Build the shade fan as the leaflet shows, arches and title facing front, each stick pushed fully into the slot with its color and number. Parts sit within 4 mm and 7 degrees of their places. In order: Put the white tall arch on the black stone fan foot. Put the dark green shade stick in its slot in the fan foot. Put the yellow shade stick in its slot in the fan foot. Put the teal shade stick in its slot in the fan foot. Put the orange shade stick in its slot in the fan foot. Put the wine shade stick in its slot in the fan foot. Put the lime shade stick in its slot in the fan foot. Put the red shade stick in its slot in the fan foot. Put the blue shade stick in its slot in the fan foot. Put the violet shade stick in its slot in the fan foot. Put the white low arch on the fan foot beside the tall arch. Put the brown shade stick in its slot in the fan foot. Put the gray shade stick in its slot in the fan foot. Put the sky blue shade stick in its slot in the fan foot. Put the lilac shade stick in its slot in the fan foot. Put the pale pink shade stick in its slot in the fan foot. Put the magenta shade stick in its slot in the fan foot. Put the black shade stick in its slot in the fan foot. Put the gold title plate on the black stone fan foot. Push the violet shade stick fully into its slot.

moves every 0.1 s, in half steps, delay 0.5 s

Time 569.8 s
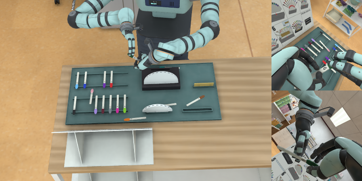C555 R479829528496567426517428433016t512525604i520554605m506553605e409836598 L486834524460550577552444564000t514471591i515452592m505464557e572818551

Rt500504500i499497499m499497499 Li501504498m500499499
Rt500504499
Rt501505499i499497499m499497499
Rt501505499i499497499m499497499
Ri499497499m499497499
Rt501504500i500497499m500497499
Rt501504500i500497499m500497499
Rt501504499i500497499m500497498
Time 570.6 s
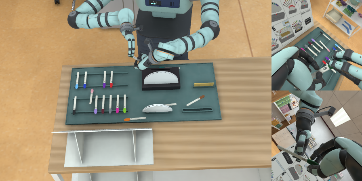C555 R479829528496567426517428433008t513529604i519550604m504550604e409836598 L486834524460550577552444564001t514471591i516453592m505463556e573818551

Rt501506498i500497499m500497498
Rt500506498i499497499
Rt500506498i499497499m500497498
Li500502499
Lt500499500i500501500
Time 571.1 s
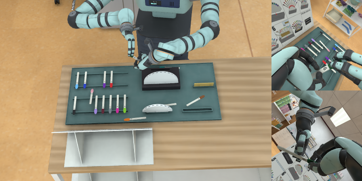C555 R479829528496567426517428433000t514534604i518546603m504546603e409836598 L486834524460550577552444564001t514471591i516453592m505463556e573818551

Lt500501500i500499500
Lt500502500
Lt500503500i500497500
Lt500503500i500497500
Lt500506500i499493500m500500501
Lt499510500i498489500m500501504
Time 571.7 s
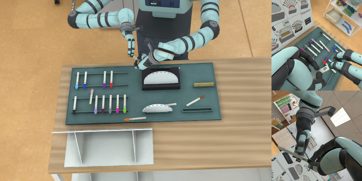C555 R479829528496567426517428433000t514534603i517546603m503546602e409836598 L486834524460550577552444564001t514471591i516453592m505463556e572818551

Lt499514501i498485500
Lt499514503i498483503m500500504
Lt499517509i499483508m500500503
Lt499511507
Lt500507504m500500502
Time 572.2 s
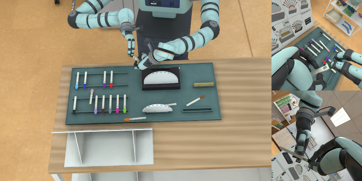C555 R479829528496567426517428433000t514534603i517546603m503546602e409836598 L486834524460550577552444564008t514476591i515447592m505463556e573818551

hold
L504496502
L509490493
L514482480
L517478474496504502500
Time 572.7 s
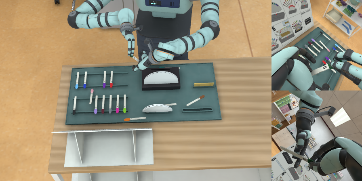C555 R479829528496567426517428433000t514534603i517546603m503545602e409836598 L486834524460550577552444564042t513498599i513423600m505463562e573818551

R504496502 L522480470490510501500
R513490506505502505500 L536496464480520500500
R523482507513506510500 L553514460472528499500
R532466506520510516500 L565538463466532498500
R539450507526512521500e566434439 L572558470462536500500
R549440510531516524500e580412437 L573570476460540499500
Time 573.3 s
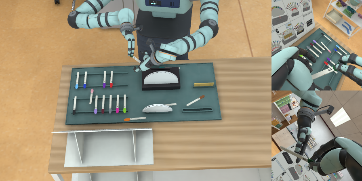C555 R480829528496567426517428433000t514534603i517546603m503545602e409836598 L490831518463553577555446564042t513498599i513423600m505463562e569815552

R557444513535516528500e593402444 L569574482460540499500
R561478515537516530500e591412458 L564578487462538500500
R557520515535516528500e584426474 L561580493462538498500
R547552510535516528500e574438485 L557584495460538497500
R534566506537516528500e572450490 L553586494462538500500e545566511
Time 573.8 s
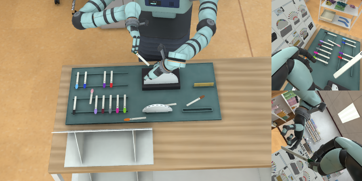C555 R486821529480578440519443420000t514534603i517546603m503545602e424821584 L505842508483574566573464559042t513498599i513423600m505463562e573819551

R524572505535516526500e569464492 L549588496462538500500e539570515
R520570504533516524500 L542588499462538498500
R516560504528514521500 L530578502468532498500
R512548503522510517500 L518568502474526499500
R508536503513504508500 L508550503482518500500
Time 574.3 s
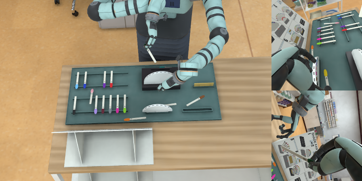C555 R501827533447582478515483403000t514534603i517546603m503545602e447800577 L525869503505595532592484535042t513498599i513423600m505463562e589836552

R504526502506502503500 L500534504492508499500
R500514502 L498516504
hold
R500496504 L500496504500500500500
L500496504
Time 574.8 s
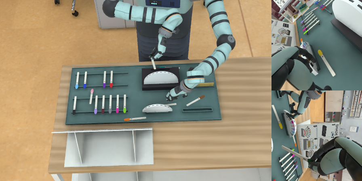C555 R504842533432573503505508400000t514534603i517546603m503545602e462799575 L533889501510599504599490514042t513498599i513423600m505463562e596850558

hold
hold
R496498504 L496496502
R494496503 L496496504
R496496504
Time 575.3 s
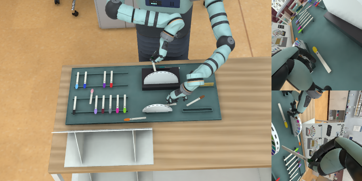C555 R505845533431573504504509401000t514534603i517546603m503545602e463800575 L533893501510599501599490512042t513498599i513423600m505463562e596851558

hold
hold
R500502502500502496500 L502512500
R500506502501504492500 L504526496
R500508504501504490500 L502526498
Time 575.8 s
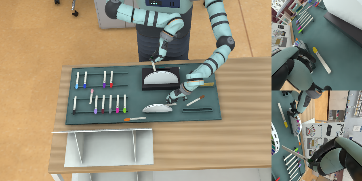C555 R504845533431573504504509401000t514534603i517546603m503545602e462800575 L532893501510599502599490512042t513498599i513423600m505463562e596851558

R498506504501504492500 L500520504500502500500
R498504502 L498510518
R500502502500500498500 L496500532500500500500
R502502504 L496498538
R500502504 L496498538
R498502502 L496498536
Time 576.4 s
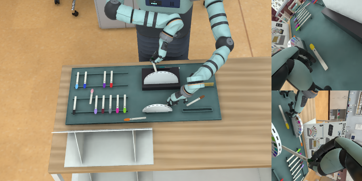C555 R505847534436576507502510401000t514534603i517546603m503545602e461801574 L533898500510599502599490511042t513498599i513423600m505463562e595854559

R498504502 L494498536
R498506502 L496498536
R500504502 L496496534
R500500504 L498484520
R500498504 L499472506
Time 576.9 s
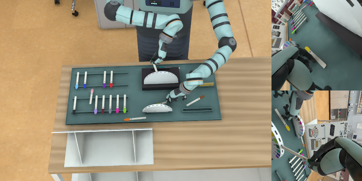C555 R505848533437577507502510401000t514534603i517546603m503545602e461802574 L532899508510599501599490511042t513498599i513423600m505463562e601857562

L498468500
L498470498
L498480498
hold
hold
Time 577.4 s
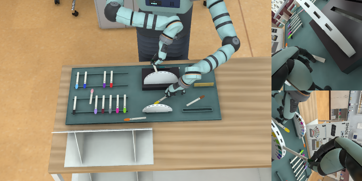C555 R505850533437577507502511401000t514534603i517546603m503545602e461803574 L532897515510599501599490511042t513498599i513423600m505463562e605856563

R500502502
R500508502e498520496
R500510502e498520496
R502512502e502518496
R502512504e502518496
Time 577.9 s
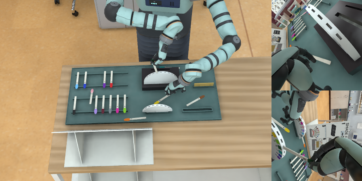C555 R505850533437577507502511401000t514534603i517546603m503545602e461803574 L532892514510599502599490511042t513498599i513423600m505463562e604854562

R500508504
R500504504
R500502504
hold
hold
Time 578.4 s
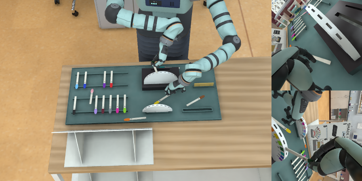C555 R506853533437577507502511401000t514534603i517546603m503545602e462807573 L532892514510599502599490511042t513498599i513423600m505463562e605854562

Rt500504498i500498499 L494496503500510502500t500498498i500503497
R500498502t500501500i500499500m500499500 L488496503500522502500t500492492i500508492
R508488501t500499500i500501500m500501500 L481496504502534502500t500488492i500511492
R514478500t500499500i500502500m500502500 L477494503502542502500t500489494i500510495
R516472500500502498500t500498500i500502500m500503500 L473492503502548504500t501491497i501509498
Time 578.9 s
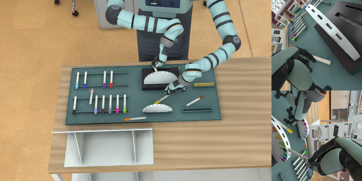C555 R506855533437577507502510401000t513534603i517546603m503545602e462807573 L532892514510599502599490511042t513498599i513423600m505463562e605854562

R516468502500504496500i500502500 L471492505502552504500t501491500
R506456499501510488500t500495500i500502501m500503501 L471492505502554504500t500499499i500502499m500500499
R493444495504516480500t500495500i501503501m501503502 L471492503502554504500t499503500i500502500m500501500
R467440488507522475500t500495501i502503502m501504503 L471496503500552504500t500499500i500505501m500501500
R446450484508526469500t500496501i502503501m501503502e447490506 L475502503500550504500t500498500i500504500m500500501
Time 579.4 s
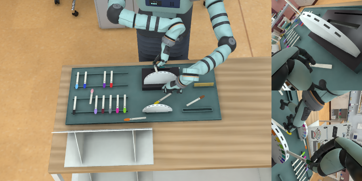C555 R509851533437577508501511401002t513533603i517548603m503547602e465805573 L527892514507600500597493477022t513485591i513437592m505463562e595853558

R438484483507526471500e439518501 L481506504502546502500t501496500m500499500
R441520485507522475500m501502500 L487510505500538502500t501496500i500501500
R455524489506516481500i501501500 L496514504500522502500t500499500
R471514493504512486500 L500518504500510500500t500499499i500503499m500500499
R488504499m500500501 L504510504t500499500i500501500m500501500
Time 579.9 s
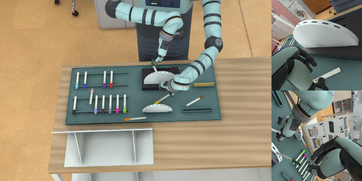C555 R503838530459588523485518403013t513526604i519552605m504552605e459798575 L519892514501600499570499429015t513481591i514443592m505464563e576848555

Lt500499500i500501500m500501500
R502498504500500500500 Lt500497499i500502499m500500498
R500498502 Lt500499500i500499500m500499500
Li500499500
hold
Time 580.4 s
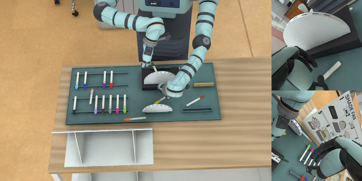C555 R494843527475592530477525406015t513525605i520553605m505554605e448804576 L517896514500600500558500418012t514479590i515445591m505463562e566845556

R502496502 Lm500500501
L503494506
hold
hold
hold
L504512504
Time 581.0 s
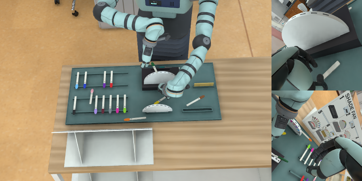C555 R494844527475592531477525406015t513525605i520553605m505553606e448804576 L517897514500600499558499419011t514477590i515444591m505463562e566846556

L505526505
L505524505
L504518504500500500500
hold
L502500504
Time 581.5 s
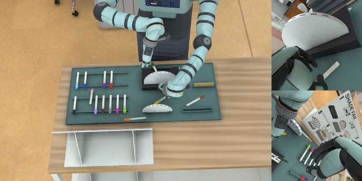C555 R495843527475592531477525406015t513525605i520553605m505553606e448804576 L518897514500600499558499419011t514477590i515444591m505463562e566846556

hold
hold
Lt501497500i500502501
Lt500495500i500504501
hold
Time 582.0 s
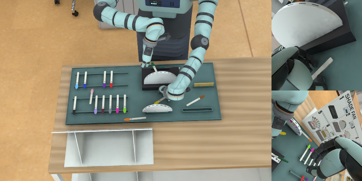C555 R495843527475592530477525406015t513525605i520553605m505553606e448804576 L518902514500600500558500419011t514477590i515444591m505463562e563847557

L504500504t500497500i500504501
Li500504501
R502498502 Lt500499500i500504501
Lt500499500i500504500
Lt500498500i500505500
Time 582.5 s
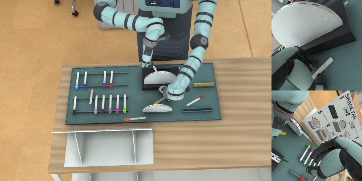C555 R494843527475592530477525406015t513525605i520553605m505553606e448804576 L518902514500600500558500419005t514473590i515447591m505463562e563846557

Lt500497500
Lt500497500i500504500
Lt500502500i500504501
Lt500501500i500500501
L505500505t500499499i500502499m500500499
L505494505t501496499i501503499m500500497
L505486505
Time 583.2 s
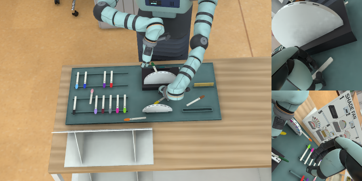C555 R495844527475592531477525406015t513525605i520553605m505553606e448804576 L518902514500600500558500419001t514470590i515451591m505463562e563847557

L504478504500500502500m500500497
L501470506498498504500m500500497
L502458502495490507500
L504444496493482511500m500500498
L509424491490476517500
L516408486485470522500
